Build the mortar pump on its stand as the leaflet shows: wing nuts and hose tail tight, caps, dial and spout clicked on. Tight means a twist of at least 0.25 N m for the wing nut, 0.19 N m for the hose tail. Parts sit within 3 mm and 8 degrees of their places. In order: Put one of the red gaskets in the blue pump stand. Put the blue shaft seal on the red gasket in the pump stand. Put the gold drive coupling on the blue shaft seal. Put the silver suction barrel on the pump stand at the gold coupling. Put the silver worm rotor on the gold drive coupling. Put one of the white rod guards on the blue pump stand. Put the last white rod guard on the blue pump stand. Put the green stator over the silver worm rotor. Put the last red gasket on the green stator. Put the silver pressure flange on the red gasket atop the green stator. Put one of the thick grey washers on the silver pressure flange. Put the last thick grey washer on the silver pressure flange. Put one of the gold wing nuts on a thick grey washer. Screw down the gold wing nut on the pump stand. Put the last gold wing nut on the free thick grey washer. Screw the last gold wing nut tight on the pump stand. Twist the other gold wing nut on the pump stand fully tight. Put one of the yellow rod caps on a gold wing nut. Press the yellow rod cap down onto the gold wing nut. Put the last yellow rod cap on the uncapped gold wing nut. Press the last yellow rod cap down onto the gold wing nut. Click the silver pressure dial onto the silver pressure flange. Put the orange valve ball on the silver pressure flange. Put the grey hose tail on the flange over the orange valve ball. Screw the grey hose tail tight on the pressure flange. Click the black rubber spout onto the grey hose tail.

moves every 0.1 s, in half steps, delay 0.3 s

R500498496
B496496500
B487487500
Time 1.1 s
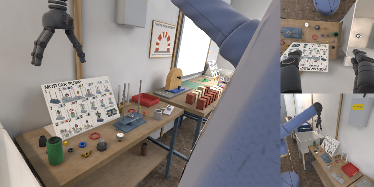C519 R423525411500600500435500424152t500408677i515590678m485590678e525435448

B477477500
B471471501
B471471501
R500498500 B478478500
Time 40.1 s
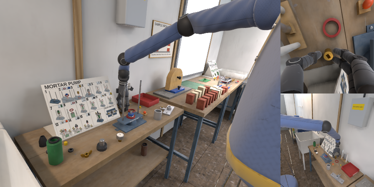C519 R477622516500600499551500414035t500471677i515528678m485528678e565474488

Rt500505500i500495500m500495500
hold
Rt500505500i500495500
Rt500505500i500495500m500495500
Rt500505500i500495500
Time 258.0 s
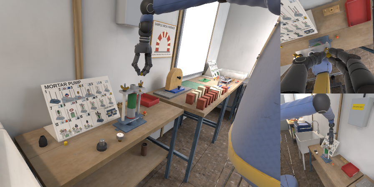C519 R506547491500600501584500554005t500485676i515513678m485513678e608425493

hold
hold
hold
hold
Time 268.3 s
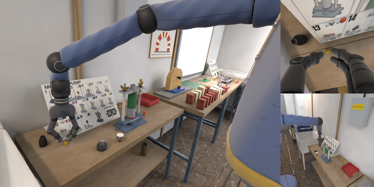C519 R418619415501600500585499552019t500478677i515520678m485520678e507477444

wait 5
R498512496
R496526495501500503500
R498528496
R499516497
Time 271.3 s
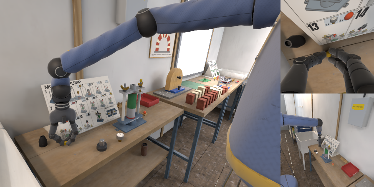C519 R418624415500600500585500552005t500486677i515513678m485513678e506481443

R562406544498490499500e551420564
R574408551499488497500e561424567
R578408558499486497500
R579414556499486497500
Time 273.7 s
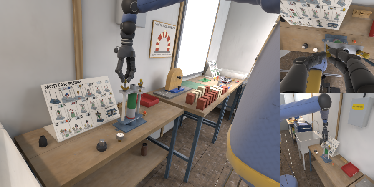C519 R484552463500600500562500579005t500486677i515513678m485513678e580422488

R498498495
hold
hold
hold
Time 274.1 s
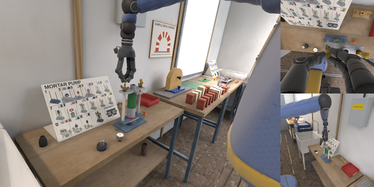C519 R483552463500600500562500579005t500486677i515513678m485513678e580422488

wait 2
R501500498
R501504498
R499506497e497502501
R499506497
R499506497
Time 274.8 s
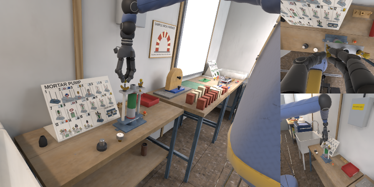C519 R483552463500600500561500579005t500486677i515513678m485513678e579423488

R500508496
R500506496
R502506497
R499504497
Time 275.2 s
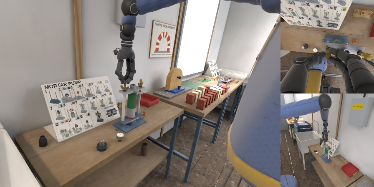C519 R483554463500600500562500579005t500486677i515513678m485513678e578423487

hold
R502496497
hold
hold
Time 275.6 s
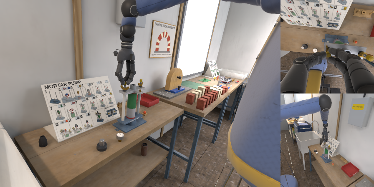C519 R483556463500600500561500579004t500486676i515513678m485513678e578424488

R499498497
hold
hold
Rt500502499i500498499m500498499
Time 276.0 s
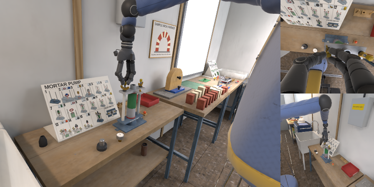C519 R483556463500600500561500579004t500486676i515513678m485513678e578424488

Rt500501500i500499500m500499500
Rt500499500i500501500m500501500
Rt500497500i500503500m500503500
Rt500496500i500504500m500504500
Rt500494500i500507500m500507500
Rt500495500
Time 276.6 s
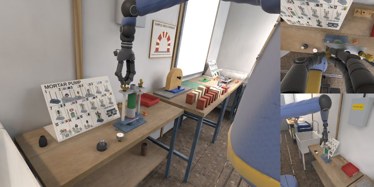C519 R483556463500600500562500579005t500486677i515514678m485514678e578424488

Ri500503500m500503500
hold
hold
R500490496
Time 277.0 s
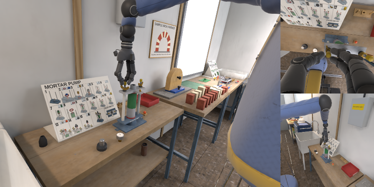C519 R483556463500600500561500579018t500480677i515520678m485520678e578424488

R500478496
R503472502
R514476512
R519486520
R518494522
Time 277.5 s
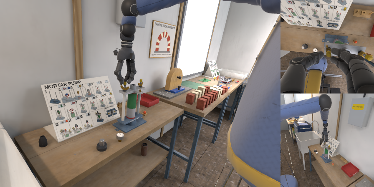C519 R483554463500600500561500579020t500478677i515521678m485520678e579423487

R513498517
hold
hold
hold
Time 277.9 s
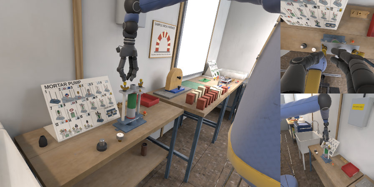C519 R486551467500600500562500579020t500478677i515521678m485520678e583422488

hold
hold
hold
R503496499
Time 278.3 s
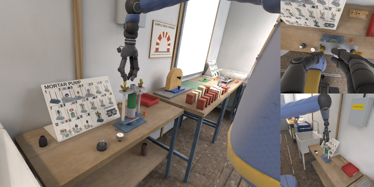C519 R487551468500600500561500579020t500478677i515521678m485520678e584422489

hold
hold
hold
R500498496
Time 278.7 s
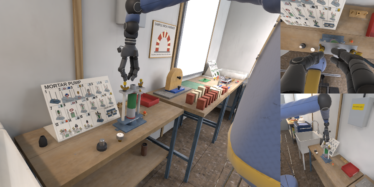C519 R487551469500600500562500579020t500478677i515521678m485520678e585422489

R500500496
R500502496
R499502497
R501502498
R501502498t500499500
R501504498
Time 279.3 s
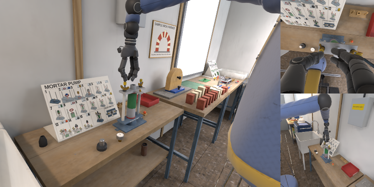C519 R487552468500600500561500579020t500478677i515521678m485520678e585422489

R501506498
R502508497t500499501
R499498497500500500500
R501496498t500498501
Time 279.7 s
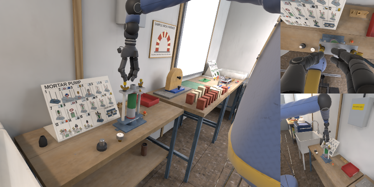C519 R487552468500600499561501579019t500479676i515521678m485520678e585423489

hold
hold
Rt500501500
hold
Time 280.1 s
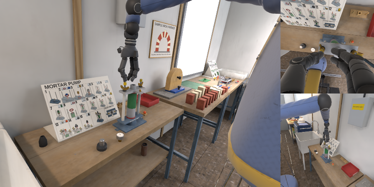C519 R487552469499600499561501579020t500478677i515521678m485520678e585423489

R500494496t500497500i500503500m500503500
R502478497t500486500i500512500m500512500
R506462494502506501500i500512500m500512500
R532478479503532499500t500492500
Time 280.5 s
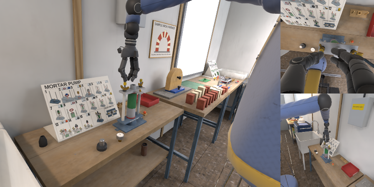C519 R487552468500600499561501579020t500478677i515521678m485521678e585423489

R565510466501560498500
R584540458500578500500e556542523
R587558455500582500500e556548523
R587568453498584499500e548556520
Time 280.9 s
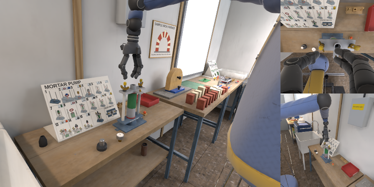C519 R492548466500600500574500568045t500465677i515532678m485532678e589421489

R580568453498586499500e545558519
R562564455500586500500e529558514
R546566455500586500500e516556512
R526568455498586499500e495554509
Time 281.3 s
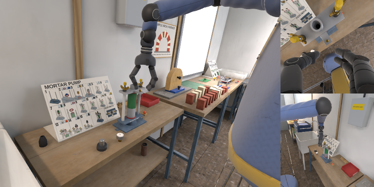C519 R511561457499600500599501512045t500465677i515533678m485533678e600430494

R506568457498586499500e470556504
R482564460500582500500e452552500
R463566460500584500500
R442566460500584500500
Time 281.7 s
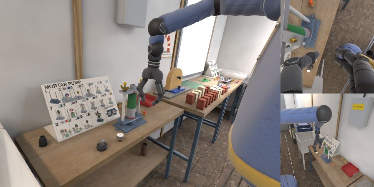C519 R519577447500600500586500450045t500465677i515533678m485533678e603442496

R425566462500584500500
R413564462502584501500e408566480
R409566462502584501500e406566472
R412562464501580503500e417566469
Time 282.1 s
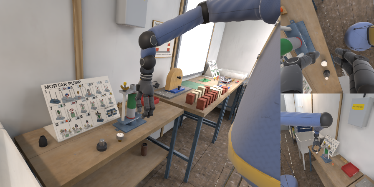C519 R511590441500600500547500411045t500465677i515533678m485533678e588454495

R424554468501570503500e433560471
R448546478501548503500
R474536490501524503500
R492520498501510503500
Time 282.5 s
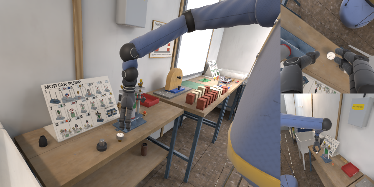C519 R490606432501600501479501402045t500465677i515533678m485533678e567468489

R499504497
hold
hold
R499510497
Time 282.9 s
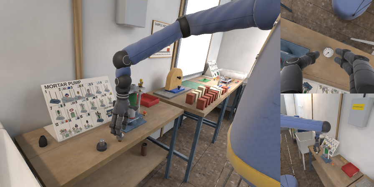C519 R485613431501600501462501407045t500465677i515533678m485533678e560476486

R498522496
R499528497499500502500
R501526498
R502518497
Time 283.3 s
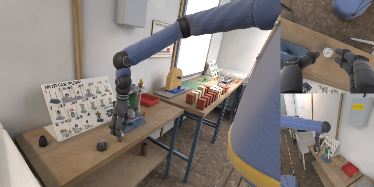C519 R484615430500600501463501407045t500465677i515533678m485533678e560477486

R500510496500500500500
hold
hold
hold
